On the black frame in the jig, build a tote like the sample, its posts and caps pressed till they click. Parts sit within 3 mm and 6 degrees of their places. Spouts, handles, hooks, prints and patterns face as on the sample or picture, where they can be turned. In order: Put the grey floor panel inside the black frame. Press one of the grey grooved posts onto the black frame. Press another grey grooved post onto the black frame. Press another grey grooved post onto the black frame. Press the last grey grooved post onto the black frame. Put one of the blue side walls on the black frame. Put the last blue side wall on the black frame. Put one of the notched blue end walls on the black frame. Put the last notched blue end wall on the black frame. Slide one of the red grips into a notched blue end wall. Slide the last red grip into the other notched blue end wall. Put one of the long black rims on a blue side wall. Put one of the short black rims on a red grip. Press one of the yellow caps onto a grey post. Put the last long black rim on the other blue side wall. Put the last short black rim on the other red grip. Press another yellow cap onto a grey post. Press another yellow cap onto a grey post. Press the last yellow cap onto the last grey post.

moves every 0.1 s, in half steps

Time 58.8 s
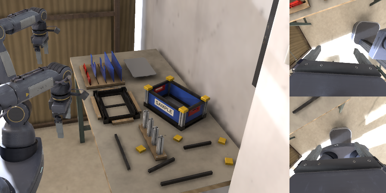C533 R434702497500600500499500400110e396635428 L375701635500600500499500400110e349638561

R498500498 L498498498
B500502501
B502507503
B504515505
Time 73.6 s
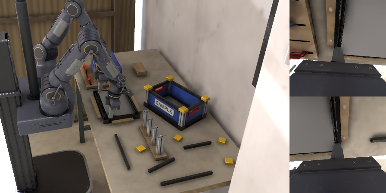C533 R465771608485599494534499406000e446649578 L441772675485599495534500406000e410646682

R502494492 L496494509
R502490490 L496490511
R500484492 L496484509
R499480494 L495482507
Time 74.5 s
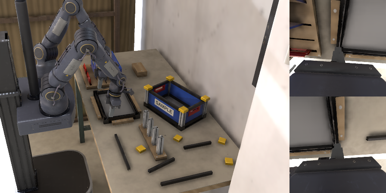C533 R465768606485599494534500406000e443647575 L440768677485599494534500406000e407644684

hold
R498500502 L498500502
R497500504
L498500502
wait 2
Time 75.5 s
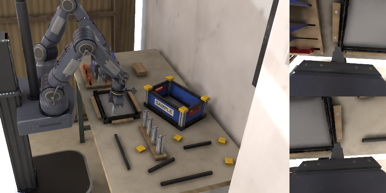C533 R471764605486599495534500406000e441646574 L440761679485599495529499404000e402641687

R577440483504502493540 L502440543499532496500
R580440479502502492533 L501452545499534496500
R584442480502500492500 L501464547498536498500
R584446480504500491500 L503472547498536498500
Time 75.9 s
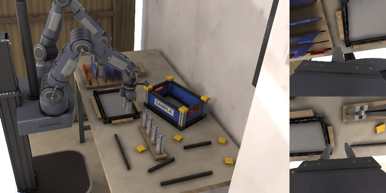C533 R487752601491600497533500406044e439645571 L441751687487599497507498400000e393637695

R588452479504500491500 L503476547499536496500
R584464478502500490500 L501478545499534496500
R575486480502500492500 L503480547499534496500
R556516485501500494500 L501484547499534496500
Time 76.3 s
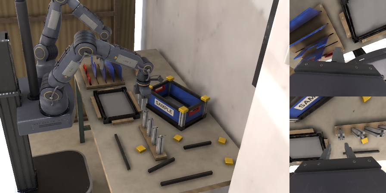C533 R508743596498600500533500406044e444649571 L442746699489599499476496403000e388637701

R532552492 L501484547499536496500
R509578498 L503486545499536496500
R500588500500500498500 L503486547499536496500
R498580500 L501488545498536498500
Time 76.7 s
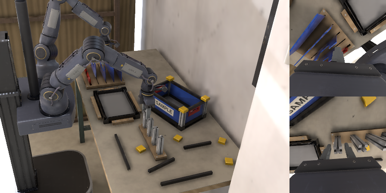C533 R512756595499600500533500406044e452655572 L443743708492600500454496411000e385637706

R498558500 L501490545498536498500
R496534499e517518495 L503490547499536496500
R496514501 L501490547499536496500
L501490545499534496500
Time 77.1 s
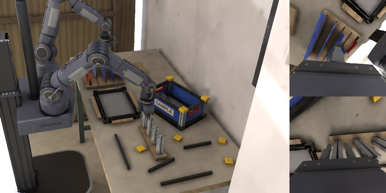C533 R512768595500600500533500406044e456659572 L443740720495600501429497430000e382637710

L503492545499536496500
L503494545499536496500
L503494547499536496500
L502498543499534496500
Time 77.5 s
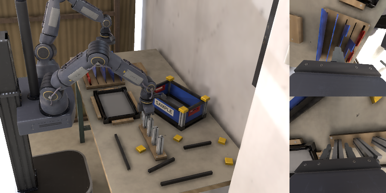C533 R512768595500600500533500406044e456659572 L444739729497600500414498449000e381638714

L501504535499528496500
L499508524500518498500
L500506512500510498500
hold
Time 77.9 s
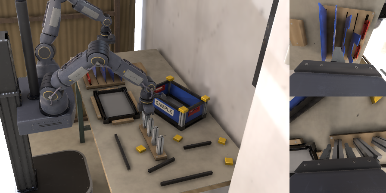C533 R512768595500600500533500406044e456659572 L445740736500600500406500466000e382639716

L498498500500500500500
hold
hold
R498500500500500500460
R498500500500500500460
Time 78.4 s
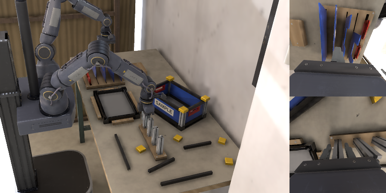C533 R512768595500600500533500406044e456659572 L445740736500600500406500466000e382639716

R500498500500500500460
R500498500500500500462
R498498500
hold
R498496500
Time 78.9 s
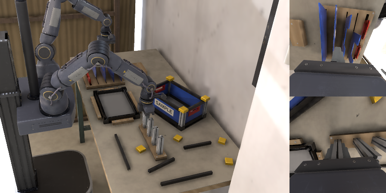C533 R512768595500600500533500406023e456659572 L445740736500600500406500466000e382639716

R498482500
R498464502
R497448505
R493444515
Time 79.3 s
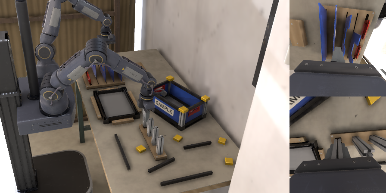C533 R512761596500600500533500406023e453656572 L445740736500600500406500466000e382639716

R481456543 L498500500
R469472575
R463484593
R460492600
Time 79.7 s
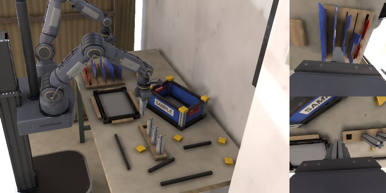C533 R508754608500600500533500406023e450652577 L445741736500600500406500466000e382639716

R460498600
R459500602
R459500602
R460502600
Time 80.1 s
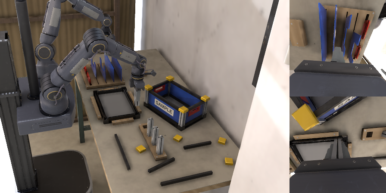C533 R498754633500600500533500406023e451651588 L445741736500600500406500466000e382639716

R459502602
R459502602
R459502602e509514559
R460502600
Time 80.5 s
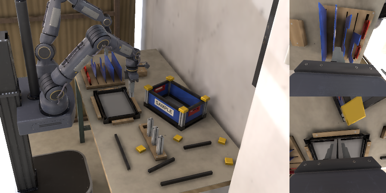C533 R490755653500600500533500406023e453653601 L445741736500600500406500466000e382639716

R460502600
R459502602
R463502595
R467502581
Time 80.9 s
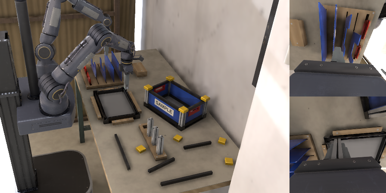C533 R482756676500600500533500406023e452657617 L445741736500600500406500466000e382639716

R476500558
R485498534
R493498513
R498500502
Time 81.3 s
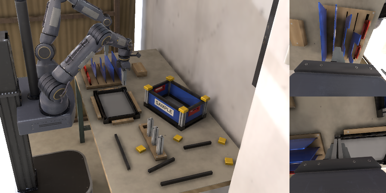C533 R477756687500600500533500406023e451660623 L445741736500600500406500466000e382639716

hold
R498498498
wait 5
R499498496
hold
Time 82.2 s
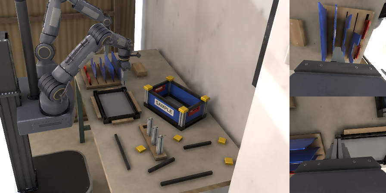C533 R477756687500600500533500406023e451659623 L445741736500600500406500466000e382639716

hold
hold
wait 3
R501516496
R501534496500502500500
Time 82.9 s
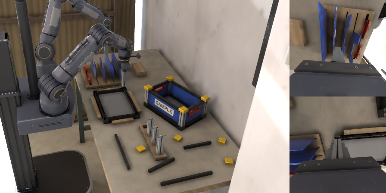C533 R477759687500600500533500406023e451660624 L445741736500600500406500466000e382639716

R501536496
R498530498 L498498498
R498528498
R498528498
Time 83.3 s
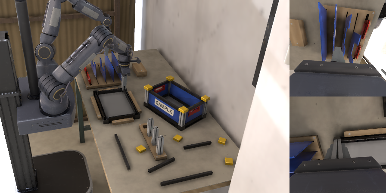C533 R477766687500600500532500405023e453663626 L445741736500600500406500466000e382639716

R498528498
R498530498
R498532498
R498538498
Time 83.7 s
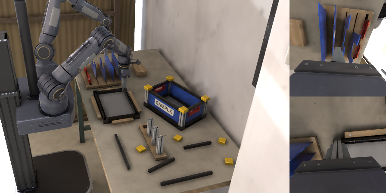C533 R477768687500600500532500405024e454665627 L444740736500600500406500466000e382639716

R498540498
R498536498
R498520498
R498506498e505504493
R498502498
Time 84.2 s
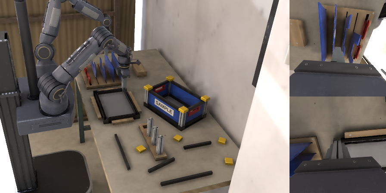C533 R477768687500600500532500405023e454665627 L445741736500600500406500466000e382640716

hold
hold
hold
R498500498500500500521
hold
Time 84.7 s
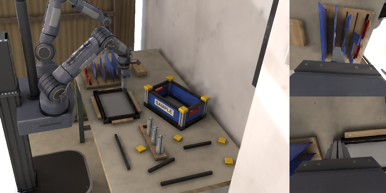C533 R477768687501600500532500405023e454665627 L445741736500600500406500466000e382639716

R498498498
hold
R498496498
R498492500
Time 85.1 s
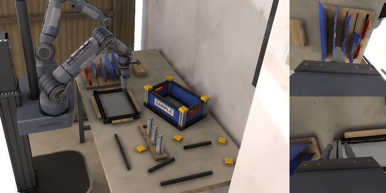C533 R477768687500600500532500405044e454665626 L445741736500600500406500466000e382639716

R498478500
R498462498
R498436498
R498412498
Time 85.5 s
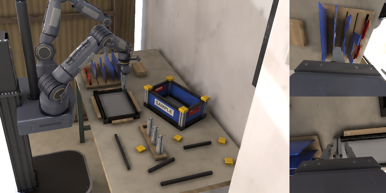C533 R477762687500600500532500405044e452661624 L445741736500600500406500466000e382639716

R499416494
R505432485
R515446456
R527460426
